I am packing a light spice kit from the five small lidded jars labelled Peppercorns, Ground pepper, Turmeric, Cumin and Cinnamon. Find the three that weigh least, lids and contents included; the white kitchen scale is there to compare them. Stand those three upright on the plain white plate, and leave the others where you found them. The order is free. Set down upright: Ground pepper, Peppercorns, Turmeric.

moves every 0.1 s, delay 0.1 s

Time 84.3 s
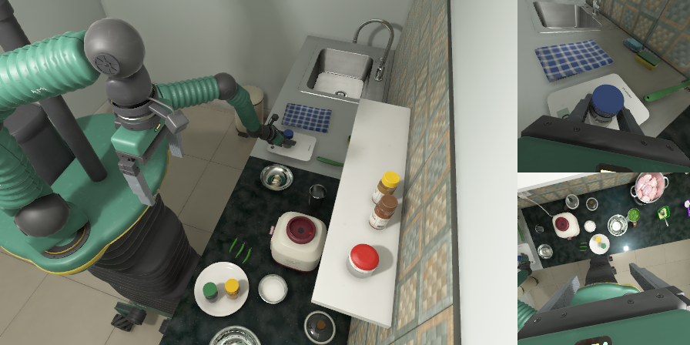C552 R453626346500600500471500404110e380589346 L536792530565564541554500416051e465675482

L498500499500500500511
hold
hold
hold
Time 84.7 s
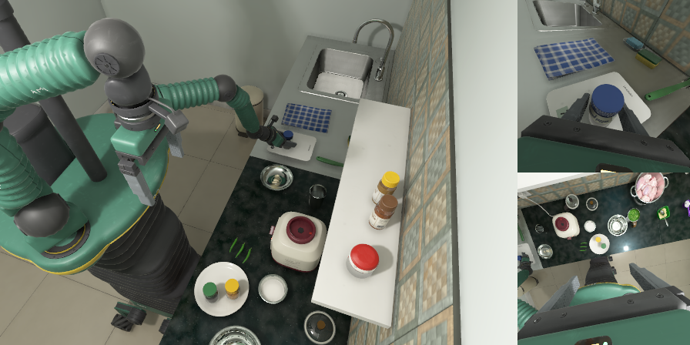C552 R453626345500600500471500404110e380589346 L536793530565564541554500416062e465677482

hold
hold
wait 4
L499498499500500500460
L499498499500500500460
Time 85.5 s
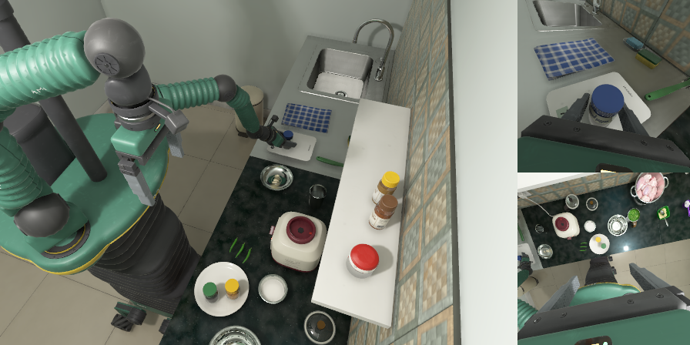C552 R453626345500600500471500404110e380589346 L536793530565565541554500416062e465677482

L499498499500500499460
L498498499500500499490
L498498499500500500490
L499498500500500500490
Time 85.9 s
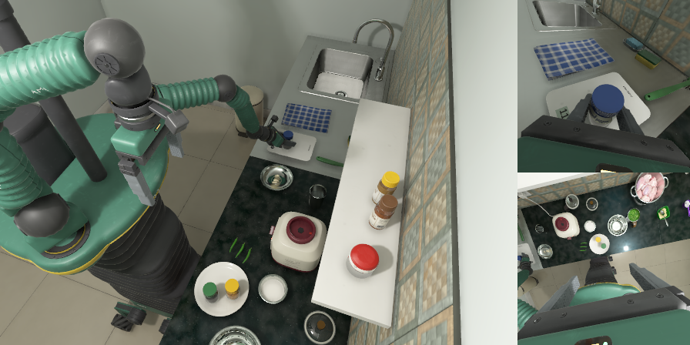C552 R453626345500600500471500404110e380589346 L536793530565564541553500416051e465677482

hold
hold
L499492499
L499481499e501483502
